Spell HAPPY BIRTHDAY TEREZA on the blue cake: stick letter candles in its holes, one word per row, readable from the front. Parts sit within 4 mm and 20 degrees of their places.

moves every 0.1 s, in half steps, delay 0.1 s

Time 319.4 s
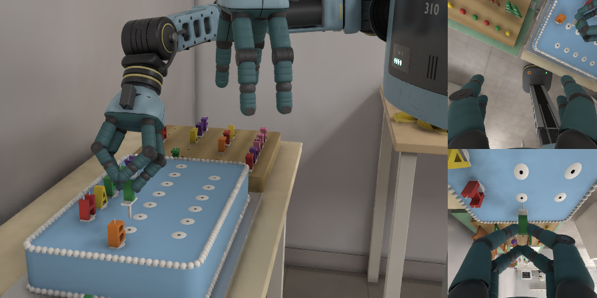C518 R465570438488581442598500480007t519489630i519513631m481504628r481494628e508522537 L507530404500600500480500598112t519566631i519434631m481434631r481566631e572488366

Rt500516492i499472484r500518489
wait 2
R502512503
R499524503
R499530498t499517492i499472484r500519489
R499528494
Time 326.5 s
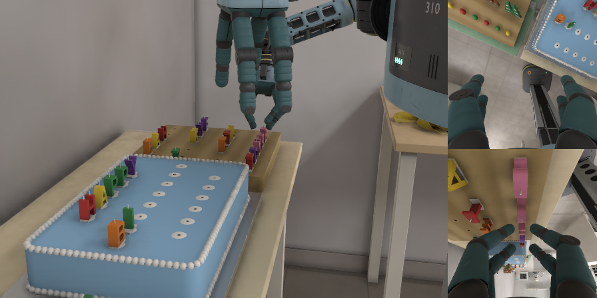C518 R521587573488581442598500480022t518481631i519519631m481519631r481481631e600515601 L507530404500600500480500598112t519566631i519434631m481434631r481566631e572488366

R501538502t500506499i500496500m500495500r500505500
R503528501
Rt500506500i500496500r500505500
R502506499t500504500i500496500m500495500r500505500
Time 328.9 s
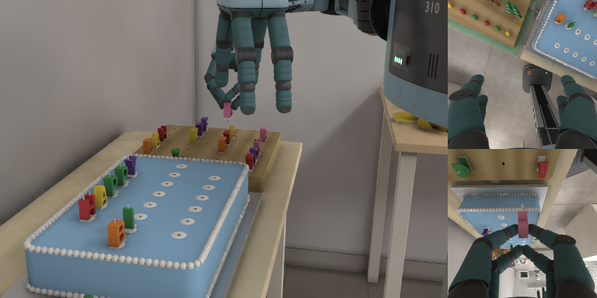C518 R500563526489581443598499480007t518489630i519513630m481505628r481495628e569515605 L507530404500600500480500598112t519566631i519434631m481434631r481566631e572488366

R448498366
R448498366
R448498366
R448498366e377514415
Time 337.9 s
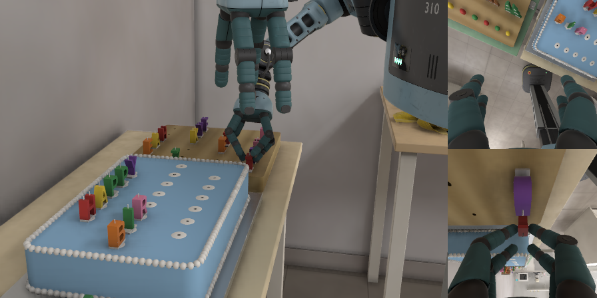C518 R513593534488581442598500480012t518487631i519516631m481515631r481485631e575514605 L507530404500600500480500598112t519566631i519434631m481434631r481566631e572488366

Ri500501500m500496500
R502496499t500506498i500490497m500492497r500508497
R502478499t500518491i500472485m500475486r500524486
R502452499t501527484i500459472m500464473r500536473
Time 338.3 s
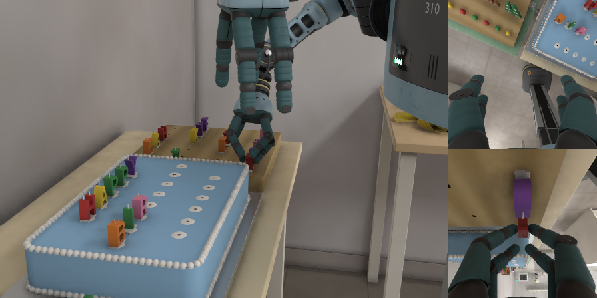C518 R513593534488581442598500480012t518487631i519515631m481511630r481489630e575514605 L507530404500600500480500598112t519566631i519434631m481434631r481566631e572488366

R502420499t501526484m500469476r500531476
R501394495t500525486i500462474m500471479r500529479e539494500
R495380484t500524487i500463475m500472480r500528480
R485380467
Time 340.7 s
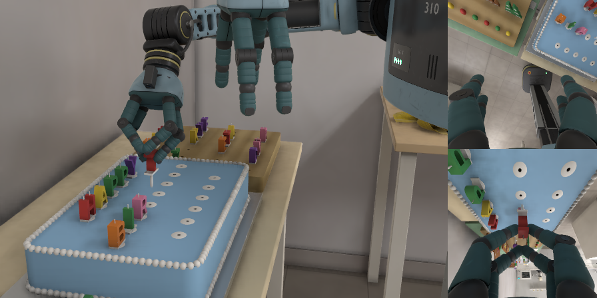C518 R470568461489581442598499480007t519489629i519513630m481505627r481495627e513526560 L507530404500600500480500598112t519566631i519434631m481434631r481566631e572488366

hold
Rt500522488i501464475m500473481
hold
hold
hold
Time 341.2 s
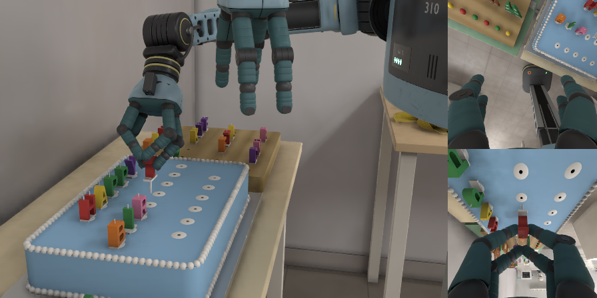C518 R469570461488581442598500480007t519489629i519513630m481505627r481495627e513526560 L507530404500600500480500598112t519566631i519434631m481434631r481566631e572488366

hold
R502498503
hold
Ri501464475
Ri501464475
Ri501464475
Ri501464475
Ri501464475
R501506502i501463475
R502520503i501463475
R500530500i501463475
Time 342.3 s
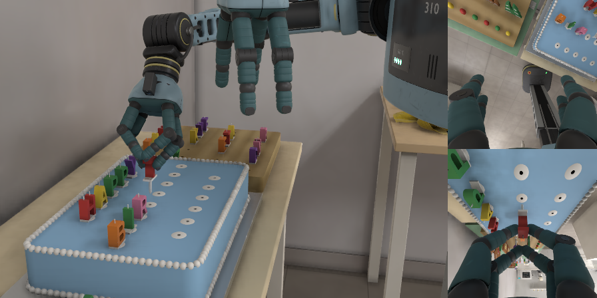C518 R469571461488581442598500480007t519489629i519513630m481505627r481495627e513526560 L507530404500600500480500598112t519566631i519434631m481434631r481566631e572488366

R500530496i501464475
R499524494i502464475
R501518497i502464475
R502514503i502464475
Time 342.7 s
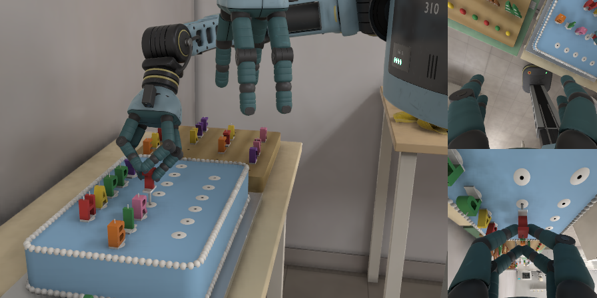C518 R469576460488581442598500480007t519489629i519513630m481505627r481495627e513528559 L507530404500600500480500598112t519566631i519434631m481434631r481566631e572488366

Ri502463475
Ri502463475
Ri502463475
Ri502463475
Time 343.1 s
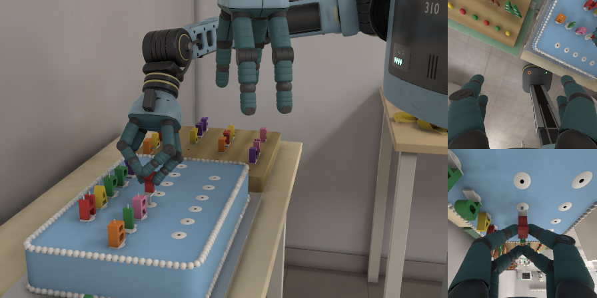C518 R469577461488581442598500480007t519489629i519513630m481505627r481495627e513529560 L507530404500600500480500598112t519566631i519434631m481434631r481566631e572488366

Ri502463475
R503502501i502463475
R503514501i502463475
R503528501i502463475
R503534501i502463475
R501528502t500517492i502471483m500479487r500521487
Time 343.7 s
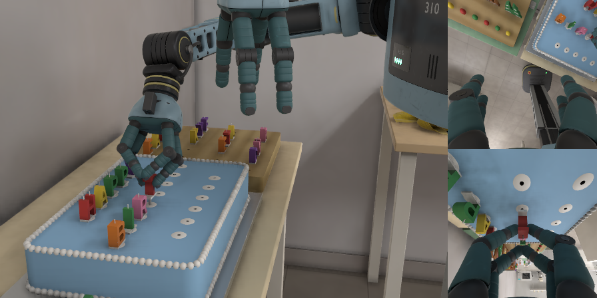C518 R469579461488581442598500480007t519489629i519513630m481505627r481495627e513530559 L507530404500600500480500598112t519566631i519434631m481434631r481566631e572488366

R501516502t500506497i501489495m500492496r500508496
R501504502t500499500i500501500m500501500r500499500
Rt500497500i500503500m500503500r500497500
R503496501t500496500i500504500m500504500r500496500
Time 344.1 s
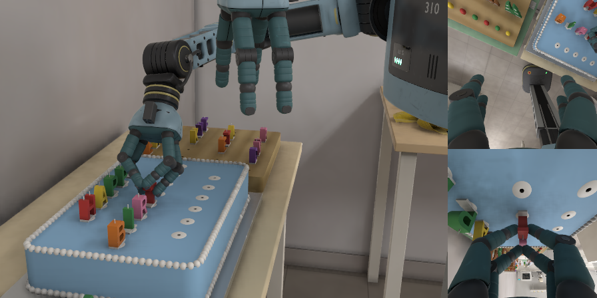C518 R469582461488581442598500480009t518488630i519514630m481506628r481494628e513531559 L507530404500600500480500598112t519566631i519434631m481434631r481566631e572488366

R503476501
R501452506
R500436531m500506501r500495501
R497434562t500498501i500501500m500507502r500493502
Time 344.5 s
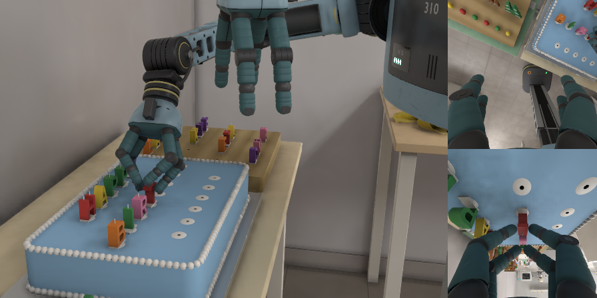C518 R469579461488581442598500480017t518484630i519517630m481510628r481490628e513530560 L506530404500600500480500598112t519566631i519434631m481434631r481566631e572488366

R496450598i500501501m500507503r500493503
R493472621t500497501m500506502r500494502
R490490636i500501501
R491500641i500501500e555490584
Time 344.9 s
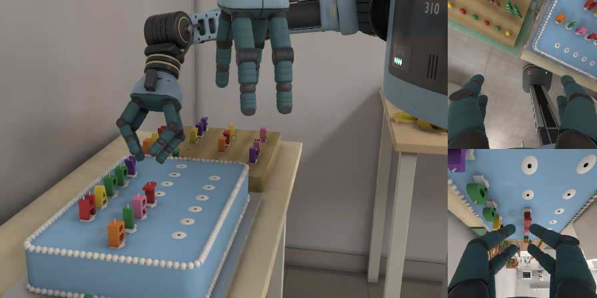C518 R468571473488581442598500479020t518482630i519518631m481517630r481484630e517527570 L507530404500600500480500598112t519566631i519434631m481434631r481566631e572488366

R491504641r500498501
R492504640
R492504640
R492504640
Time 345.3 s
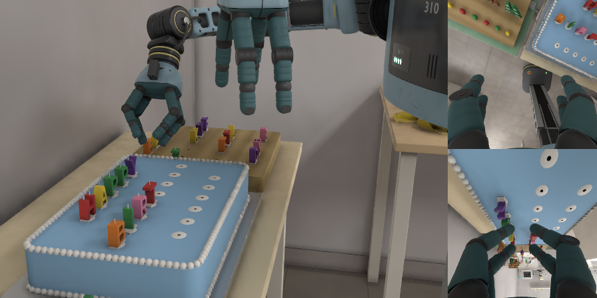C518 R467571496488581442598500479022t518481631i519519631m481519631r481481631e527525583 L507530404500600500480500598112t519566631i519434631m481434631r481566631e572488366

R492504640
R491506641
R491506638
R491506638
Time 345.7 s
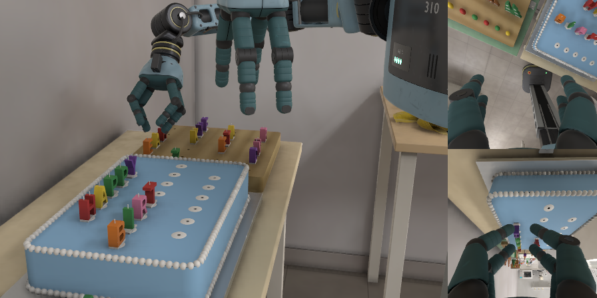C518 R465572519488581442598500480022t518481631i519519631m481519631r481481631e537524592 L507530404500600500480500598112t519566631i519434631m481434631r481566631e572488366

R491504638
R491504638
R491504638
R491506638
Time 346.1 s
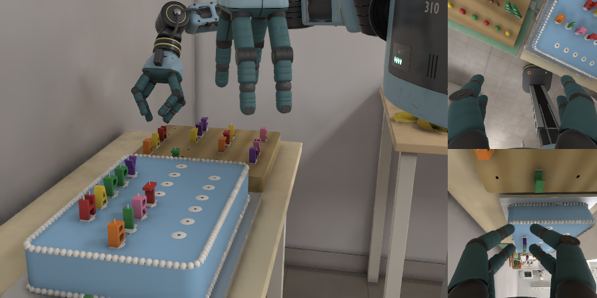C518 R464573542488580442598500480022t518481631i519519631m481519631r481481631e544523596 L507530404500600500480500598112t519566631i519434631m481434631r481566631e572488366

R492510635
R494518634
R493528625
R494538615
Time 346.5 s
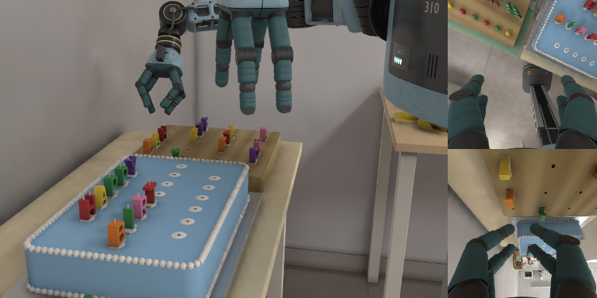C518 R462574564488580442598500480022t518481631i519519631m481519631r481481631e545522597 L507530404500600500480500598112t519566631i519434631m481434631r481566631e572488366

R493546595
R496546575
R498542552
R502534534
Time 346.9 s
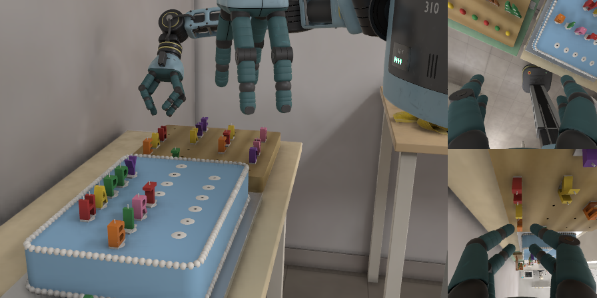C518 R461581581488580441598500480022t518481631i519519631m481519631r481481631e541525595 L507530405500600500480500598112t519566631i519434631m481434631r481566631e572488366

R501522518
hold
hold
hold
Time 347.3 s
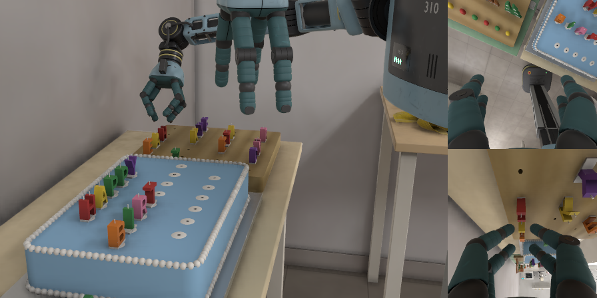C518 R461586586488580442598500480022t518481631i519519631m481519631r481481631e539527593 L507530404500600500480500598112t519566631i519434631m481434631r481566631e572488366

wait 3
R502496496
hold
hold
R502498496
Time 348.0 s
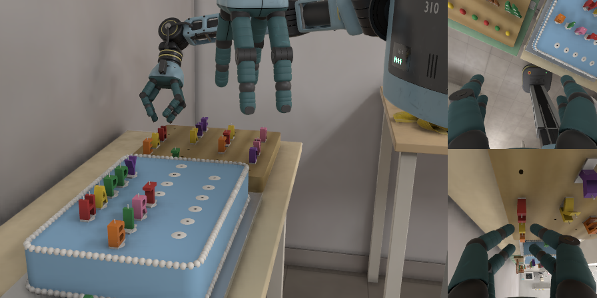C518 R461586586488581442598500480022t518481631i519519631m481519631r481481631e539527593 L507530404500600500480500598112t519566631i519434631m481434631r481566631e572488366

hold
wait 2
R502512499
R502528499
R502538499
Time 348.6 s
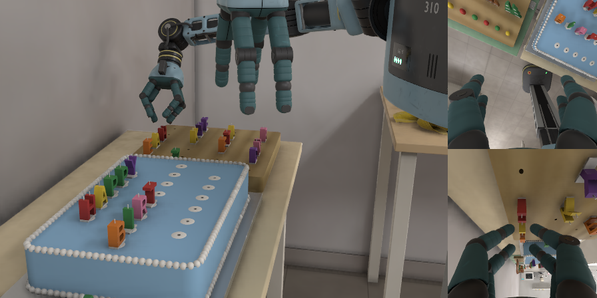C518 R460587586488581442598500480022t518481631i519519631m481519631r481481631e539527593 L507530404500600500480500598112t519566631i519434631m481434631r481566631e572488366

R502538499t500504500i500495500m500496500r500506500
R502526499
R502516499t500504500i500495500r500506500
Rt500504500i500495500m500496500r500505499
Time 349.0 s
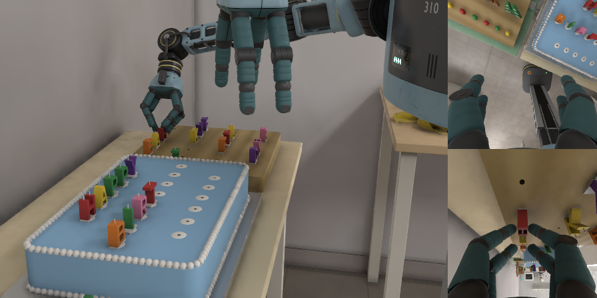C518 R460593586488581442598500480015t518484631i519516631m481516631r481485631e537530591 L506530404500600500480500598112t519566631i519434631m481434631r481566631e572488366

Rt500504501i500495500m500496501r500504500
Rt500504500i500499500m500496500
R503494498t500505498i500490496m500492497r500509497
R503474498t500516491i500473485m500477487r500524486
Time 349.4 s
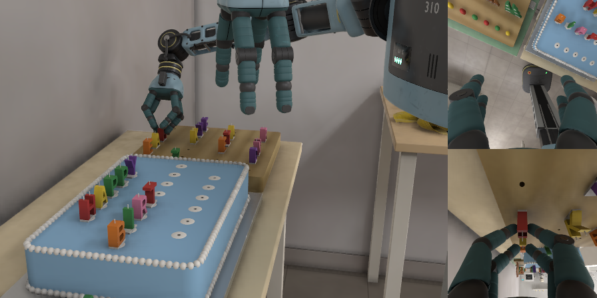C518 R460593586488581442598500480011t518487632i519514632m481512631r481489631e537530591 L507530404500600500480500598112t519566631i519434631m481434631r481566631e572488366

R503448498t500521488i500465478m500470480r500531479e507474512
R502414496t500518490i500470482m500479486r500522485
R503388493t500518491m500479487r500522486
R506374478t500518491i500469482m500478487
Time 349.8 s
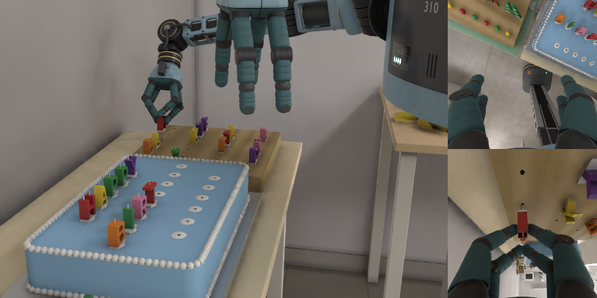C518 R460585586488581442598500479007t518489630i519512631m481506628r481496628e538527592 L507530405500600500480500598112t519566631i519434631m481434631r481566631e572488366

R508376455t500519490i500468480m500477485r500524484
R513398420
R515428393
R518458370
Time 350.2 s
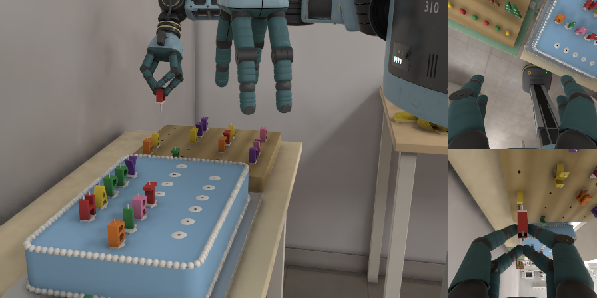C518 R461566578488581443598500479007t518489630i519512631m481506628r481496628e543521596 L507530404500600500480500598112t519566631i519434631m481434631r481566631e572488366

R519480360
R519492356
R518498354
R520498353
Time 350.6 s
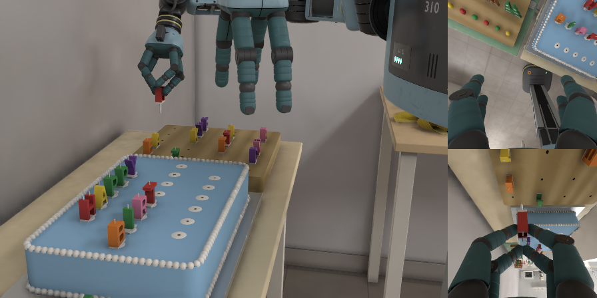C518 R463562556488581443598500479007t518489630i519512631m481506628r481496628e546520598 L507530404500600500480500598112t519566631i519434631m481434631r481566631e572488366

R521500355
R521498355
R519500356e457504474
R518498354
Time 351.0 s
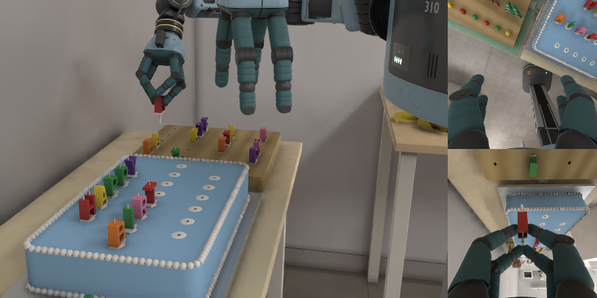C518 R466562533488581443598500479007t518489630i519512631m481506628r481496628e543521596 L507530404500600500480500598112t519566631i519434631m481434631r481566631e572488366

R519500356
R519498356
R519500356
R519498356
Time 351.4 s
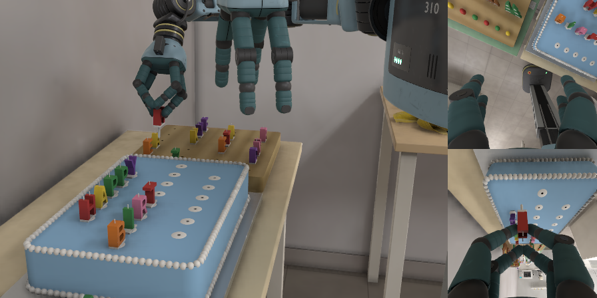C518 R468563509488581443598500480007t518489630i519512631m481506628r481496628e535522591 L507530404500600500480500598112t519566631i519434631m481434631r481566631e572488366

R520498358
R519502363
R517508371
R514520391
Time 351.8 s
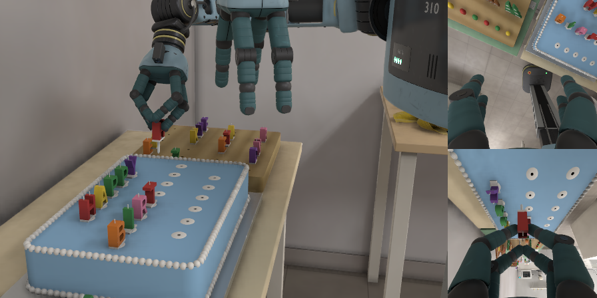C518 R470563486488581443598500480007t518489630i519512631m481506628r481496628e524523580 L507530404500600500480500598112t519566631i519434631m481434631r481566631e572488366

R513530416e465506444
R510536447e480512463
R506536475e490512480
R505526492e498512492
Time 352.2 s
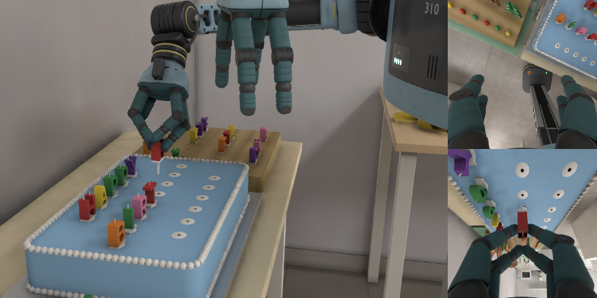C518 R472568473488581443598500480007t518489630i519512631m481506628r481496628e518525571 L507530404500600500480500598112t519566631i519434631m481434631r481566631e572488366

Re498504497
hold
hold
hold
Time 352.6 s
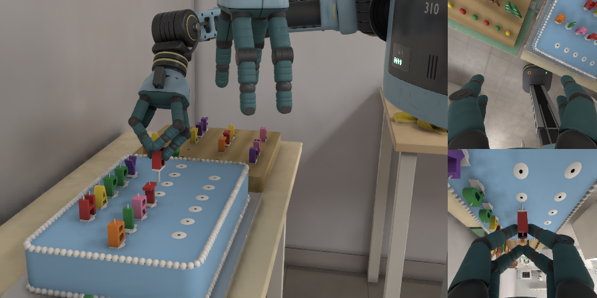C518 R472570472488581442598500480007t518489630i519512631m481506628r481496628e517526570 L507530404500600500480500598112t519566631i519434631m481434631r481566631e572488366

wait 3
R502500503
hold
Rt500519491i500467479
hold
hold
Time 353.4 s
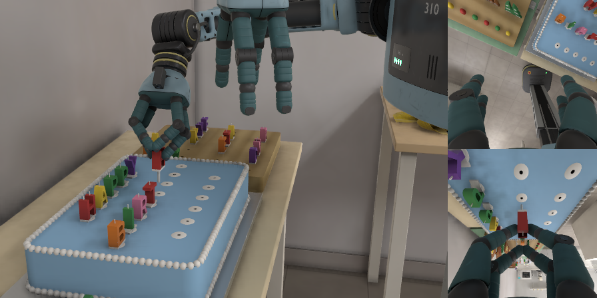C518 R472570473488581442598500480007t518489630i519512631m481506628r481496628e518526570 L507530404500600500480500598112t519566631i519434631m481434631r481566631e572488366

R502514503
R502526503
R502532499t500518491i500468480m500477486r500523485
R501528495
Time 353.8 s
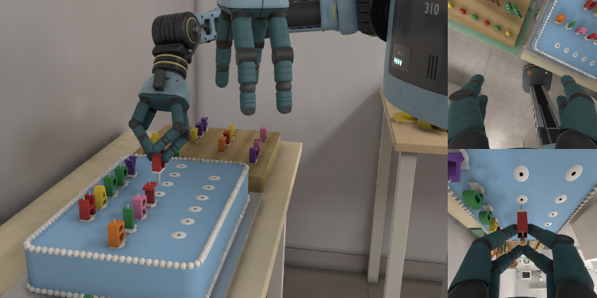C518 R472572473488581442598500480007t518488630i519512631m481506628r481496628e518526570 L507530404500600500480500598112t519566631i519434631m481434631r481566631e572488366

R501520495
R502516499
R504510502
hold
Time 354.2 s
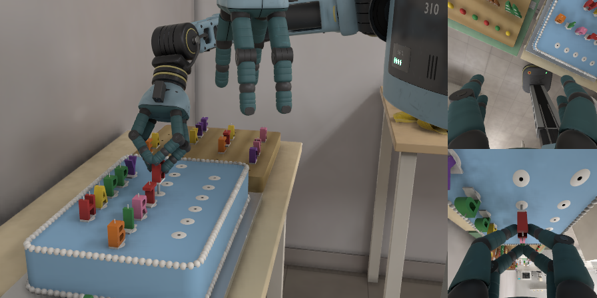C518 R472576472488581442598500480007t518488630i519512631m481506628r481496628e518528570 L507530404500600500480500598112t519566631i519434631m481434631r481566631e572488366

hold
hold
hold
R500516500
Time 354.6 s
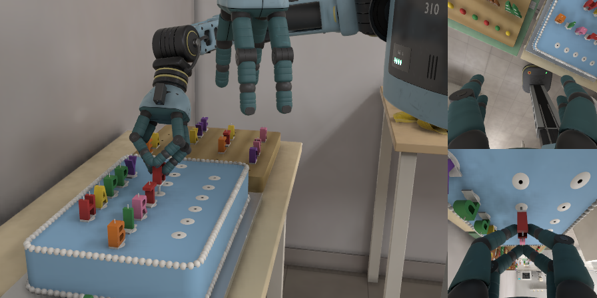C518 R472577472488581442598500480007t518488630i519512631m481506628r481496628e518528570 L507530404500600500480500598112t519566631i519434631m481434631r481566631e572488366

R500530500
R503534501
R503528501t500514494i500475487m500483490r500518490
R503514501t500505498i500491496m500494497r500506497
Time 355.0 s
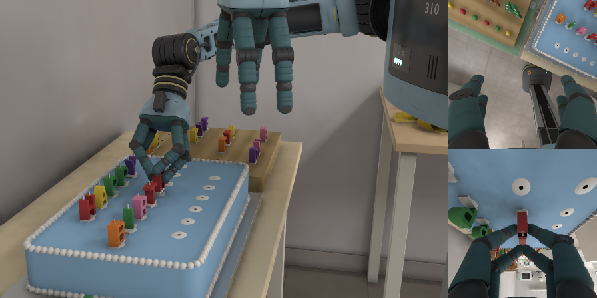C518 R472581472488581442598500480007t518488630i519512631m481506628r481496628e518530570 L507530404500600500480500598112t519566631i519434631m481434631r481566631e572488366

R503504501t500499500i500501500m500501500r500499500
R503500501t500497500i500503500m500503500r500497500
R503496501t500495500i500505500m500505500r500495500
R503474501
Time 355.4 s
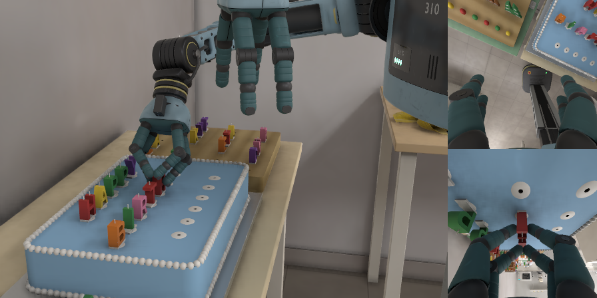C518 R472582472488581442598500480013t518485630i519514631m481509628r481493629e518530569 L507530404500600500480500598112t519566631i519434631m481434631r481566631e572488366

R506448506
R519434533i500502500m500505501r500493501
R538436564t500499501m500506502r500492502
R556456595i500501500m500506502
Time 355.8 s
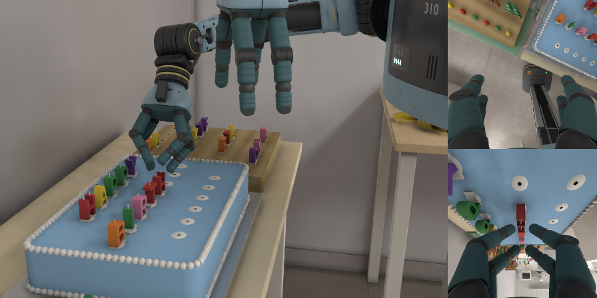C518 R473575475488581442598500479019t518482630i519518631m481513629r481488629e518528571 L507530404500600500480500598112t519566631i519434631m481434631r481566631e572488366

R569478615i500501500r500495502
R575496625m500503501r500497501
R575504630
R577508629
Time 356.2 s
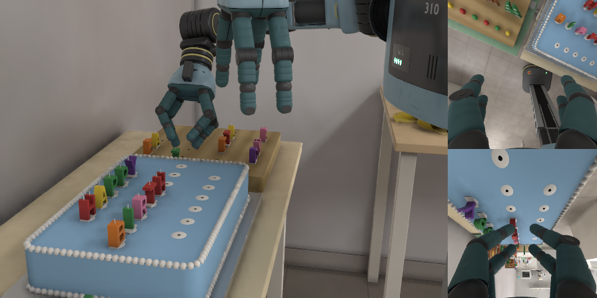C518 R484571493487581442598501479021t518481631i519519631m481518630r481482631e530525587 L507530404500600500480500598112t519566631i519434631m481434631r481566631e572488366

R576510627r500499500
R576508627
R576510627
R577512629
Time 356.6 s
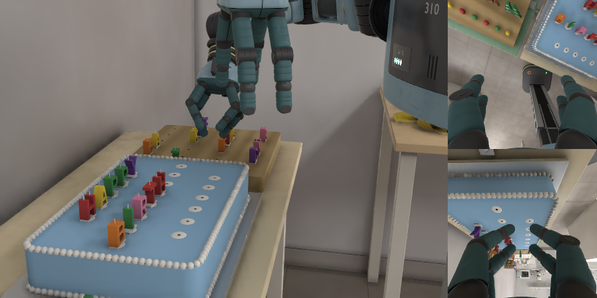C518 R496572513487580442598501479021t518481631i519519631m481519631r481481631e551520600 L507530404500600500480500598112t519566631i519434631m481434631r481566631e572488366

R576518627
R573528622e629466509
R569540612
R558548594
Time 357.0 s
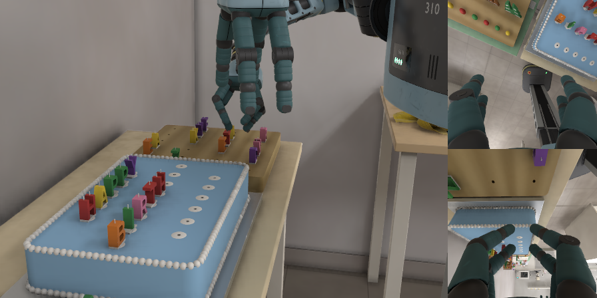C518 R507576533487581442598500479021t518481631i519519631m481519631r481481631e575512605 L507530404500600500480500598112t519566631i519434631m481434631r481566631e572488366

R547552575
R533546555
R523538538
hold
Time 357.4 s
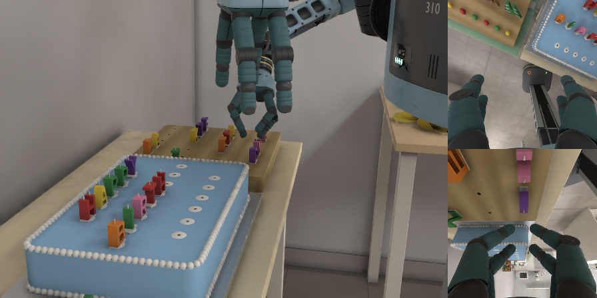C518 R515583545488580442598500479021t518481631i519519631m481519631r481481631e587510604 L507530404500600500480500598112t519566631i519434631m481434631r481566631e572488366

R508510509
hold
hold
hold
hold
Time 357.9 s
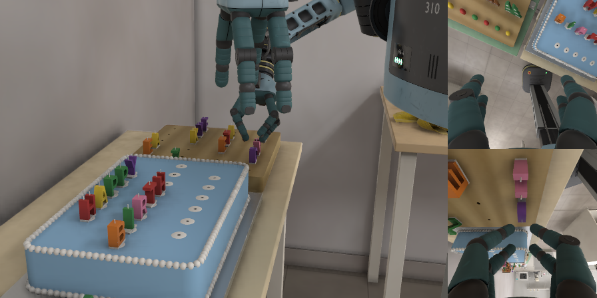C518 R516586547488581442598500480021t518481631i519519631m481519631r481481631e588509604 L507530404500600500480500598112t519566631i519434631m481434631r481566631e572488366

hold
hold
R502500496
hold
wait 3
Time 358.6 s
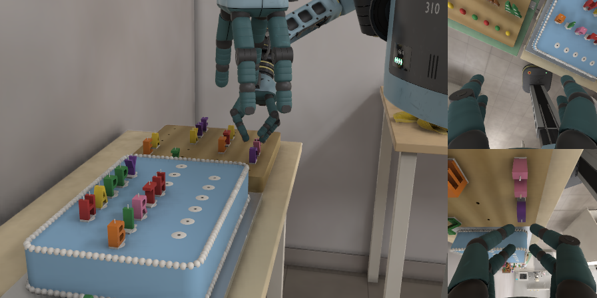C518 R516586547488581442598500480021t518481631i519519631m481519631r481481631e587509604 L507530404500600500480500598112t519566631i519434631m481434631r481566631e572488366

R500514500
R498530501
R498538501
R501538502t500505500i500495500m500496500r500505500
R503528501
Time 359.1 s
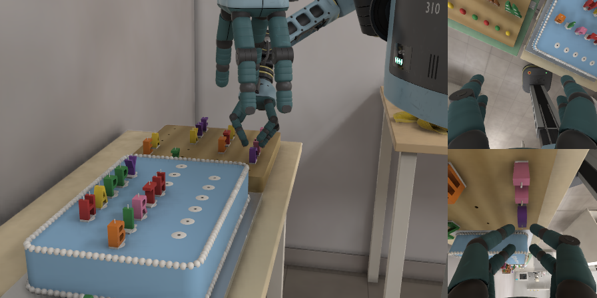C518 R515589547488581442598500480021t518481631i519519631m481519631r481481631e585510604 L507530404500600500480500598112t519566631i519434631m481434631r481566631e572488366

Rt500505500m500496500r500505500
R503506501t500505500i500495500m500496500r500505500
Rm500496500r500504500
Rt500501500i500499500m500498500r500501500
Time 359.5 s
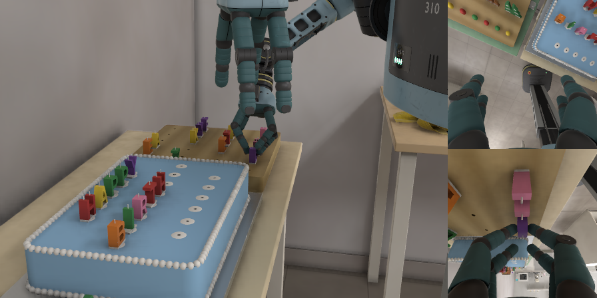C518 R515593547488581442598500480012t518487631i519515631m481515631r481486631e583510604 L507530404500600500480500598112t519566631i519434631m481434631r481566631e572488366

R502496499t500512494i500483492m500485493r500516492
R502478499t500521488i500469481m500472483r500529482
R502452499t500521488i500468480m500473483r500528482
R502420499t500519490i500469482m500479487r500521487e536492495
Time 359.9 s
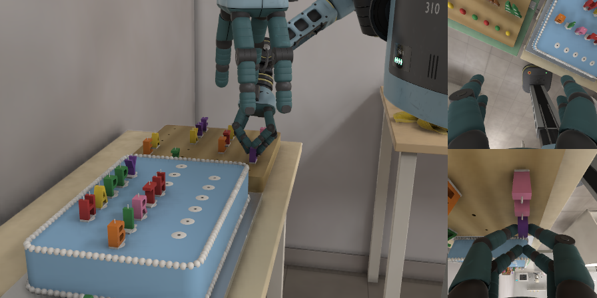C518 R515592547488581442598500480008t518489630i519513631m481506628r481495628e584510604 L507530404500600500480500598112t519566631i519434631m481434631r481566631e572488366

R500394496i500470483e543494493
R493380484
R482378466
R463398438
